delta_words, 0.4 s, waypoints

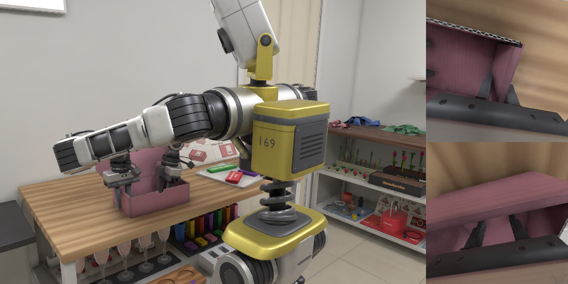R -182 488 1129, -21 96 -16, 60 0 -80, 50. L -304 477 1043, 1 100 1, -80 2 -60, 23. Base. Camera 505, 0 24 97, 100 -1 0

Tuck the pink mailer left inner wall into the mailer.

R down 8 tipaway 0 L left 5 up 4 near 3 tipnear 1 tipleft 1 close 14 B500500500
